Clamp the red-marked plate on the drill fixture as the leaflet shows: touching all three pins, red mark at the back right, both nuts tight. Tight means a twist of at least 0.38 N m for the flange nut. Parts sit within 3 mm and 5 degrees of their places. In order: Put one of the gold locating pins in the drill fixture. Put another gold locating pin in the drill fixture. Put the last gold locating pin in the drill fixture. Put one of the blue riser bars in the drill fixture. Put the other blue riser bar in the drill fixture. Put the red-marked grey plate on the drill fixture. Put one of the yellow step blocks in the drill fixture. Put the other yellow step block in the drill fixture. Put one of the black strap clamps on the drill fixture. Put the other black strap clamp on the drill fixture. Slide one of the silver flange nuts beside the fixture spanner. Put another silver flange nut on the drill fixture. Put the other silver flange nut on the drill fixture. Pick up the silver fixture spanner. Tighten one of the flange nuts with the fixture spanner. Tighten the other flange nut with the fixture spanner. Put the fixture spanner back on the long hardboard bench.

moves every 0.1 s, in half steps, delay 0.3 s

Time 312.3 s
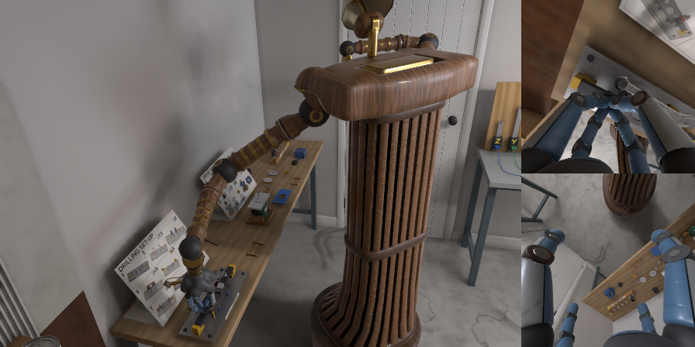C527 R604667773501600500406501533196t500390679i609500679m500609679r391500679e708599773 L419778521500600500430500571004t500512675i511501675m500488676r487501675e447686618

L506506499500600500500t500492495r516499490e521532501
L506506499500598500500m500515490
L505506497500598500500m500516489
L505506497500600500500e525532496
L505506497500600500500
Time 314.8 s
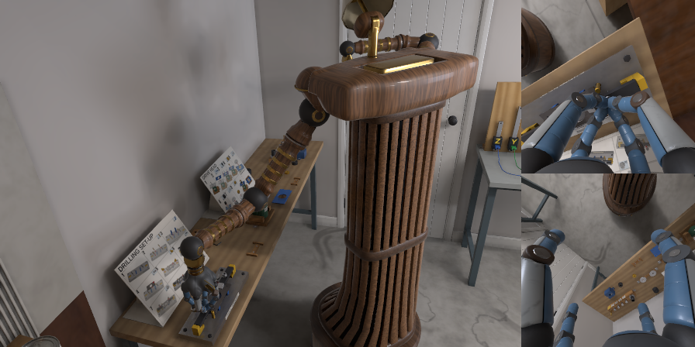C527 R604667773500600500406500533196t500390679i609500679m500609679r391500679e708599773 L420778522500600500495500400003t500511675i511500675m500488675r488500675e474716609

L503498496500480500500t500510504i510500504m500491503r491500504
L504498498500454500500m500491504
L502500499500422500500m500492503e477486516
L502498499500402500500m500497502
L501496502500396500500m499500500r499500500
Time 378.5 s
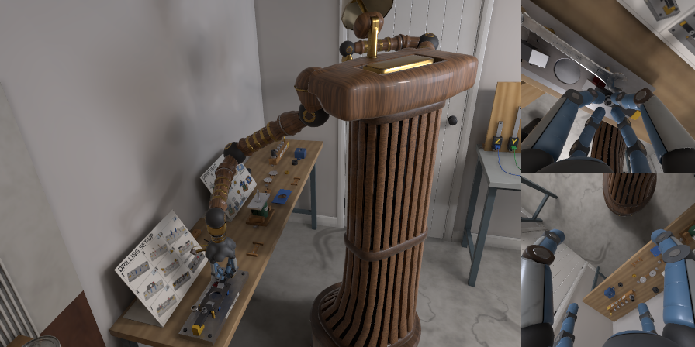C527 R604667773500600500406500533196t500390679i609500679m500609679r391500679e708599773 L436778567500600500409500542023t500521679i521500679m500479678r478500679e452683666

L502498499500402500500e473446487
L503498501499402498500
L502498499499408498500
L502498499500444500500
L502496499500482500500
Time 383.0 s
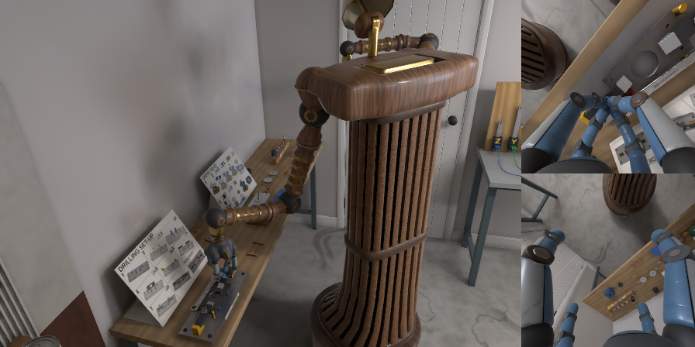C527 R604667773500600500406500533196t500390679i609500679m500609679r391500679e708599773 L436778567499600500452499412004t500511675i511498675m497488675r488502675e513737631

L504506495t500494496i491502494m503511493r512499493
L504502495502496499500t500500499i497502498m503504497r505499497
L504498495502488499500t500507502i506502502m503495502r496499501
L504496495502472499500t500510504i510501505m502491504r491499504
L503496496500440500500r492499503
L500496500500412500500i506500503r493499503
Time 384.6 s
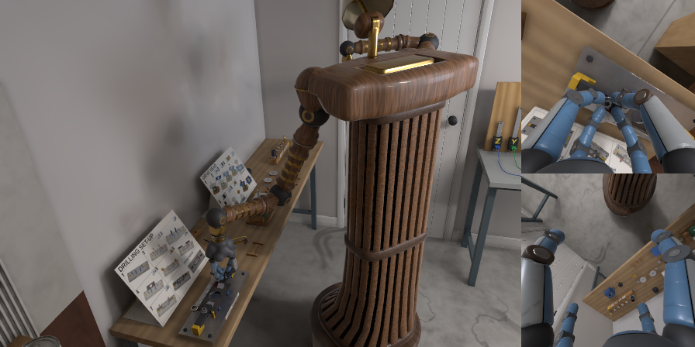C527 R604667773500600500406500533196t500390679i609500679m500609679r391500679e708599773 L436778567499600500588501453022t500521679i521500679m500479679r478500679e501732644

hold
hold
L501500497
hold
L499500498
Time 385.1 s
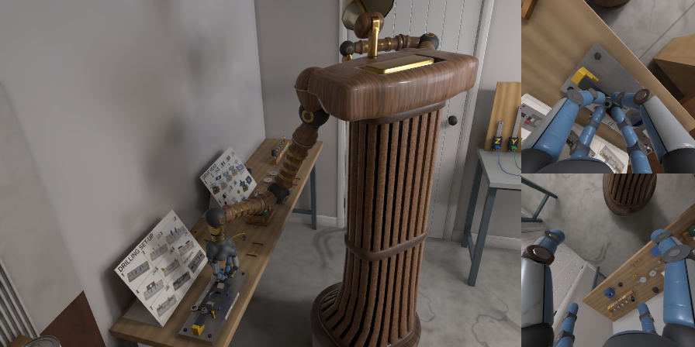C527 R604667773500600500406500533196t500390679i609500679m500609679r391500679e708599773 L436778567500600499593500463022t500521679i521500679m500479679r478500679e500731646

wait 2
Lt500498500i498500500m500501500r502500500
L504502498t500495500i495500500m500505500r505500500
hold
L502500499501508502500t500497499i496500498m500503499r503500499
L501504497500548500500t500495497i492500496m500507496r507500496e519510481
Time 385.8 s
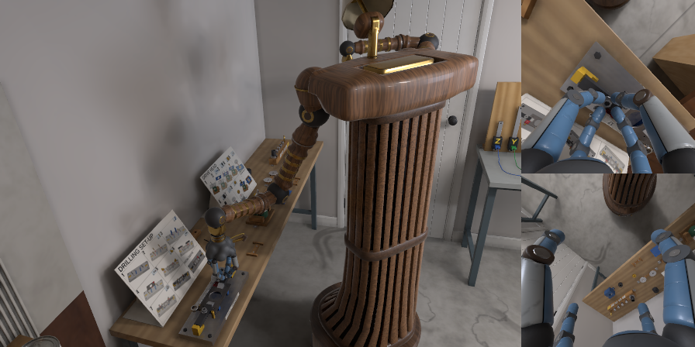C527 R604667773500600500406500533196t500390679i609500679m500609679r391500679e708599773 L436778567500600499593500462019t500519679i520500679m500480679r480500679e500731645

L501510497500590500500t500499500i499500500m500502500r501500500
L504508498502606499500t500501501r500500501
L504506498502608499500i500501500m502500500r498499501e536516461
L503506496500606500500t500497498i495501497m504505497r504498498
L504506498500604500500i494501496m506506496r506499496
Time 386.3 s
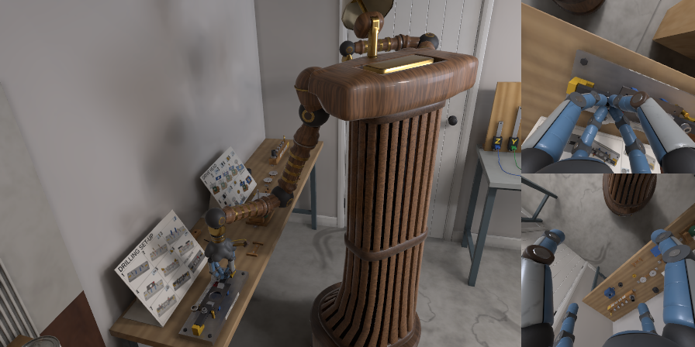C527 R604667773500600500406500533196t500390679i609500679m500609679r391500679e708599773 L436779567500600500558499418012t500515679i516499679m497483679r484501678e506735638

L504504498503602501500i496501497r505499497
L504502498503600501500i496503498m502507496r506497497
L504502498500578500500t500495497i495503497m501509495r509494495
L504504498500540500500t500496498i497502499m503507496r508493496
Li499500500m504508496r508492496
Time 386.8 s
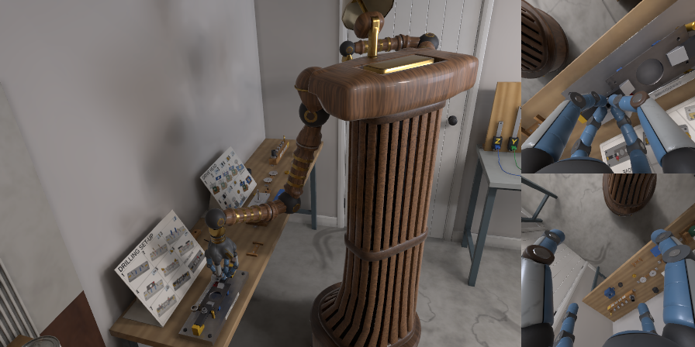C527 R604667773500600500406500533196t500390679i609500679m500609679r391500679e708599773 L436779567500600500472500404012t500515678i515498677m499483678r483504678e511737632

hold
hold
L504502498t500498499i499500500m501504498r504498498
L504498498t500499500i500500499m499500500r500501500
L502494499t500501500i501500500m499498500r499502500e495498507
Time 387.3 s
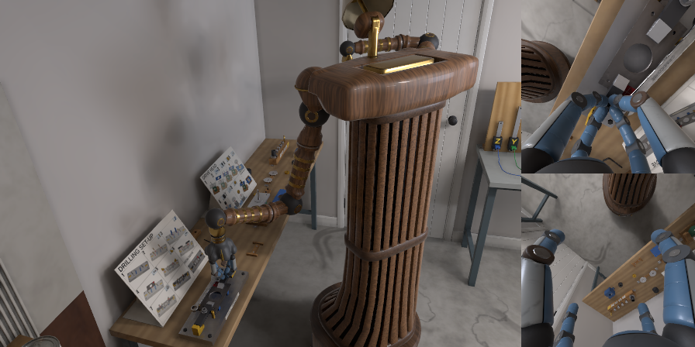C527 R604667773500600500406500533196t500390679i609500679m500609679r391500679e708599773 L436779567500600500447500415011t500515678i513500677m499484678r484500677e513737630

L502490499t500502500i502500500m499497501r498502500
L502482499t500503500i503500501m500496501r497501500
L502476499t500508500i509500501m501492501r492499501
L501478497t500509500i510500501m501492500r492499501
L501486497i509500501m501494500r494499501
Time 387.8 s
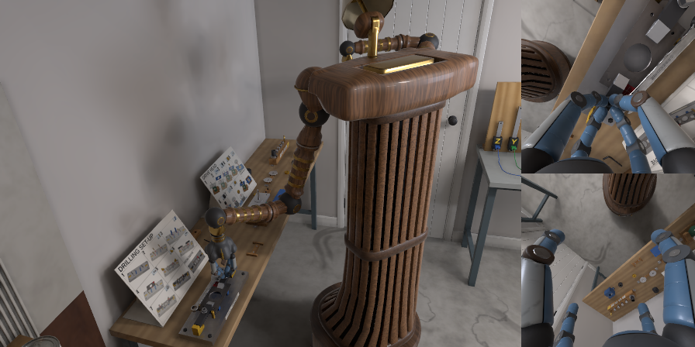C527 R604667773500600500406500533196t500390679i609500679m500609679r391500679e708599773 L436776567500600500447500415015t500517678i515500677m498482678r482502677e512737630

L502492499m501497501r497499501
Li503500501
hold
hold
L497480495500490500500t500506501i507500501m500494500r494500500e464488534
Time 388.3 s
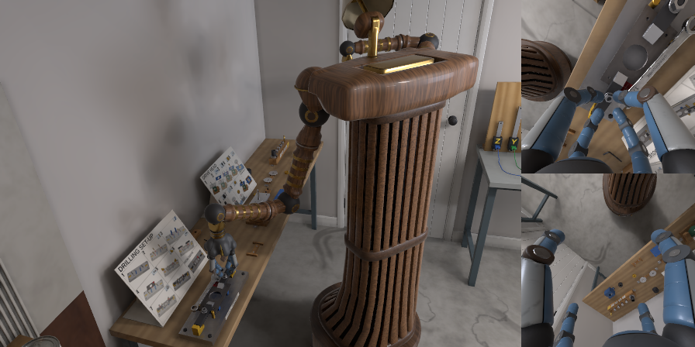C527 R604667773500600500406500533196t500390679i609500679m500609679r391500679e708599773 L436773567500600500447500415032t500526678i525500678m499474679r475501679e510736631

L496462493500478500500t500507501m500493500r493500500e425470568
L496470497500458500500e428466566
L495488496499438498500t500502500e447472545
L494496492499430498500e454474533
L494500489499428498500e457474529
L494502489499426498500e458472528
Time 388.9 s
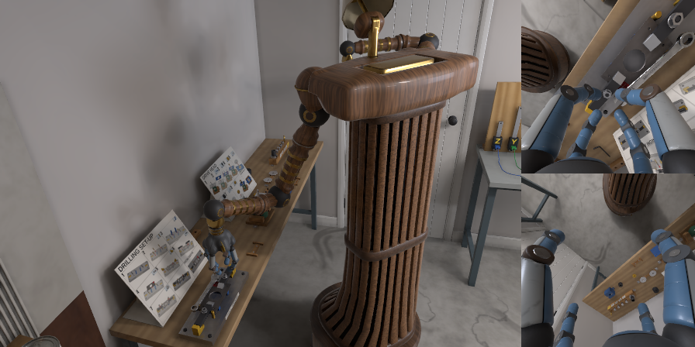C527 R604667774501600500406501533196t500390679i609500679m500609679r391500679e708599773 L435768566499600500470500405045t500533679i532500679m500468679r468500679e496730642

L493500490500426500500e458470528
L493500490500428500500e457468527
L493502490499430498500e457468525
L494502492499434498500e460470523
L495500491497438499500e457462525
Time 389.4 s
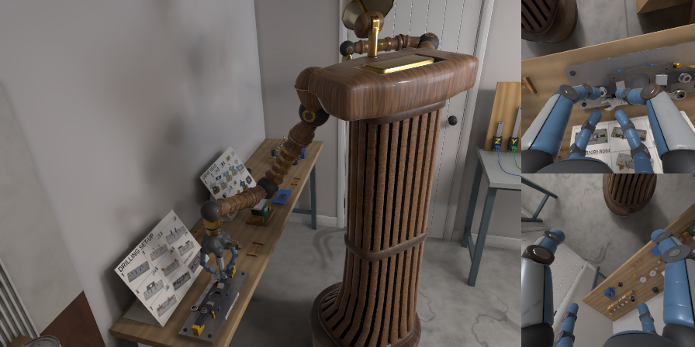C527 R604667773500600500406500533196t500390679i609500679m500609679r391500679e708599773 L433768564499600501533501406046t500532679i532500679m500467679r467500679e486723649

L494500489497440499500e455456526
L494500492500436500500e456458520
L495502491500430500500e461460516
L493500490499428498500e462460513
L493500490499428498500e463460510
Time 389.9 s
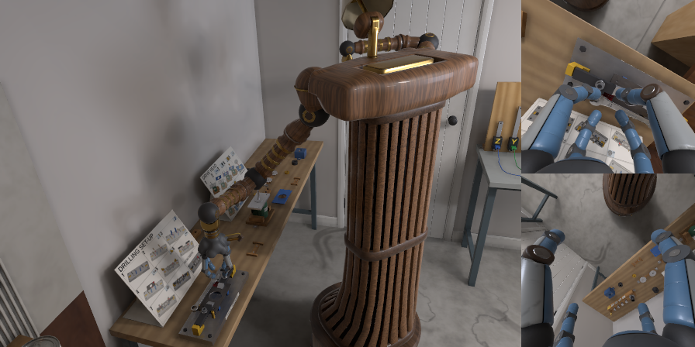C527 R604667773500600500406500533196t500390679i609500679m500609679r391500679e708599773 L431769561500600500586500449046t500532679i532500679m500467679r467500679e471711655

L493502490500428500500e466460509
L493500490498428501500e468460508
L493500490498428501500e468460508
L495502491500428500500e470462502
L495500491500428500500e477470499
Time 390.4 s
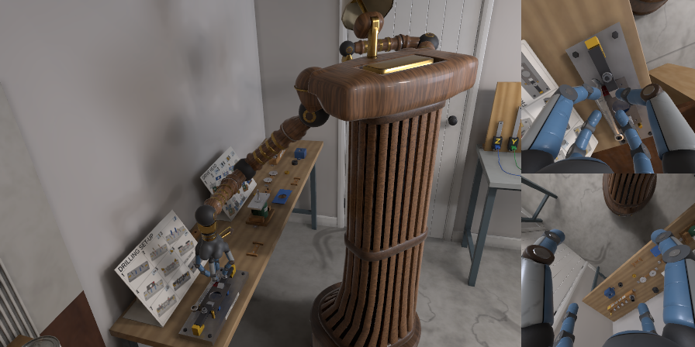C527 R604667773500600500406500533196t500390679i609500679m500609679r391500679e708599773 L429769559500600501599500511046t500532679i532500679m500467679r467500679e462702657

L494500489499428498500e483478498
L493500490500428500500
L494500492500428500500
L494500492500428500500
L495500491500428500500e475462495
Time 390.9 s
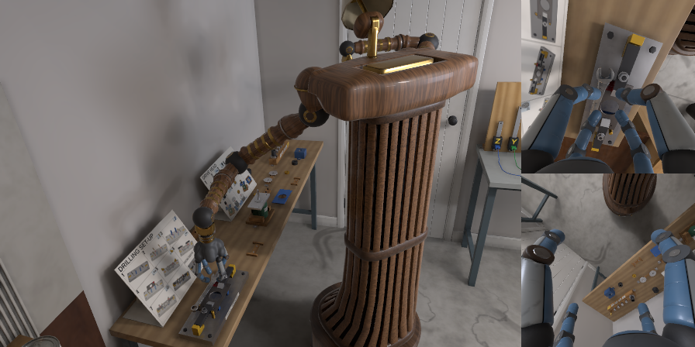C527 R604667773500600500406500533196t500390679i609500679m500609679r391500679e708599773 L426770557500600500569500573046t500532679i532500679m500467679r467500679e454692656

L494500489500428500500e475460495
L493500490498428501500e478464493
L494500489500428500500e481468494
L495500491500428500500e482470491
L494500492500428500500e485470492
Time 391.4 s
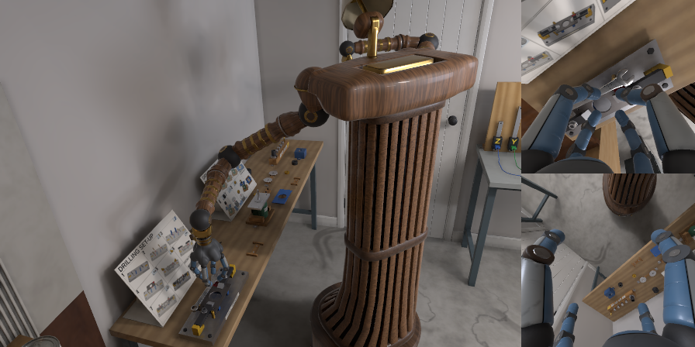C527 R604667773501600500406500533196t500390679i609500679m500609679r391500679e708599773 L424771554500600501505500600046t500532679i532500679m500467679r467500679e447682653

L494500492500428500500e484470490
L494502489499428498500e486472489
L494500489499428498500e488476490
L495500491498428501500e488474490
L495500491498428501500
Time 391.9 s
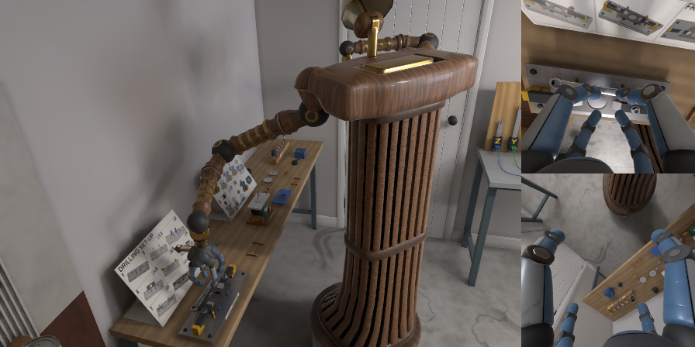C527 R604667773500600500406500533196t500390679i609500679m500609679r391500679e708599773 L422772552500600501438499579046t500532679i532500679m500467679r467500679e442673649

L494500492500428500500
L493500490500428500500
L493500490498428501500e488476486
L495500491500432500500
L496498493500440500500
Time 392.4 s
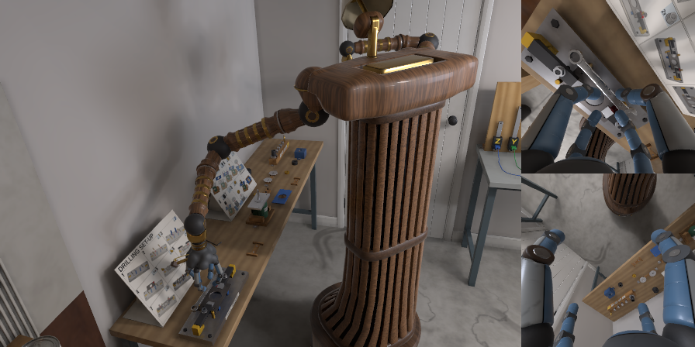C527 R604667773501600500406500533196t500390679i609500679m500609679r391500679e708599773 L420772550501600500402500520046t500532679i532500679m500467679r467500679e438667645

L499498494500456500500
L499500498500480500500
hold
L502498499
hold
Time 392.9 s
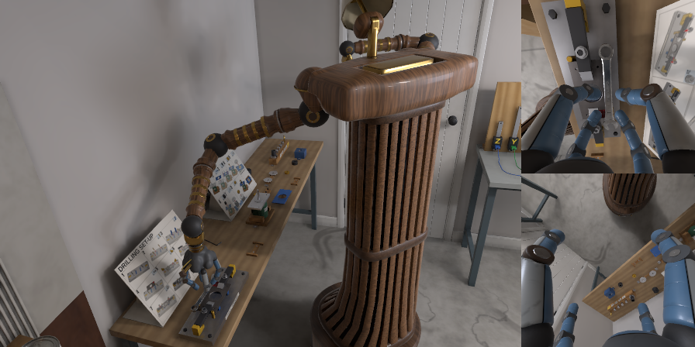C527 R604667773501600500406501533196t500390679i609500679m500609679r391500679e708599773 L418773547500600500408501460046t500532679i532500679m500467679r467500679e436662641

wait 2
L504498498
L504496500
hold
L502498499
hold
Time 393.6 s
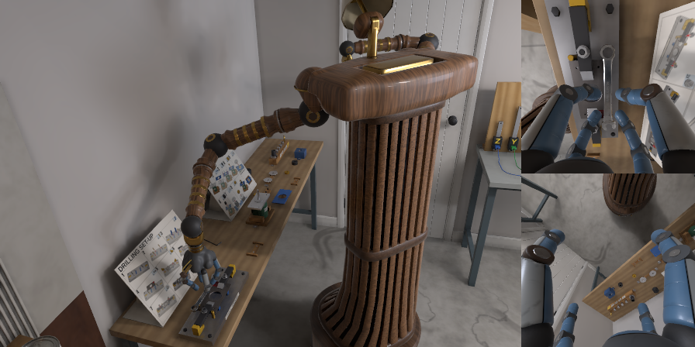C527 R604667773501600500406501533196t500390679i609500679m500609679r391500679e708599773 L417773547501600500408501460046t500532679i532500679m500467679r467500679e436662641

L504500498
L503512501501496502500
L504528503e504510498
L504534503500498500500e505516497
L503530501e506516499
L502524499e505516497
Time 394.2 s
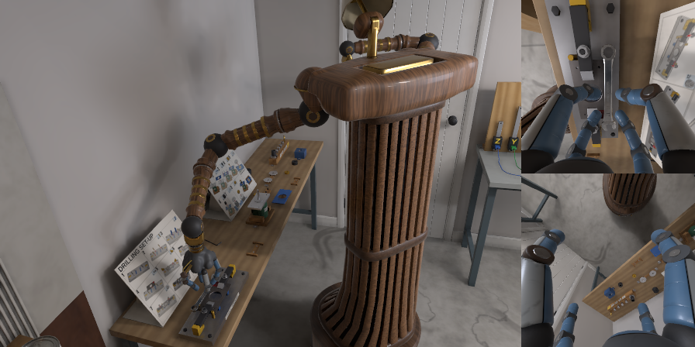C527 R604667773501600500406501533196t500390679i609500679m500609679r391500679e708599773 L417774548500600500409500459046t500532679i532500679m500467679r467500679e436663640

L502520499e504510498
L504512498
hold
hold
Lt500498500i498500500m500502500r502500500
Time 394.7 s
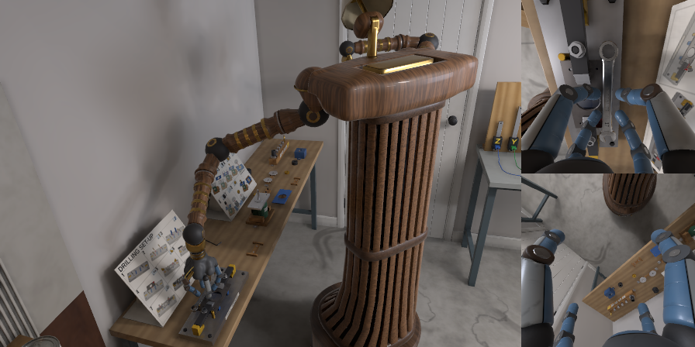C527 R604667773501600500406501533196t500390679i609500679m500609679r391500679e708599773 L417782548501600501409501458046t500532679i532500679m500467679r467500679e437667639

Lt500494500i495499500m500505500r505500500
Lm500505500r505500500
Lt500494500i495500500m500506500r506500500
Lt500494500i500500499m500506500r506500500
Lt500494500i501500500m500506500r506500500
Lt500500499m500501500r506500500
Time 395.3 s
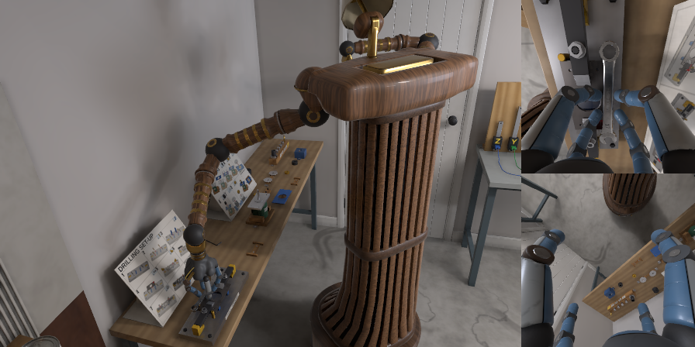C527 R604667773501600500406501533196t500390679i609500679m500609679r391500679e708599773 L418783548500600500409500458037t500528679i529500679m500471679r471500679e438667638

Lm500500499r506500499
Lt500495498i495500498m499507497r505499497
Lt500490497i489500495m499513494r511499494
Lt500486495i483500492m499519491r515499491
Li486501493r515499491
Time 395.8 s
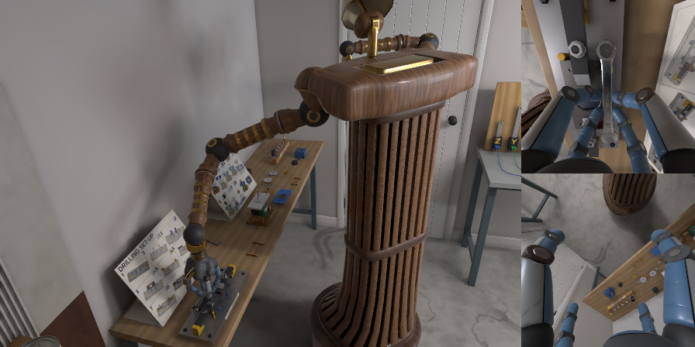C527 R604667773501600500406501533196t500390679i609500679m500609679r391500679e708599773 L418783548500600500409501458030t500524679i529500679m501474679r478501680e438667638

Lr514497492
Lt500491495i488504494m497515492
Li488505494m496515492r512495494
hold
hold
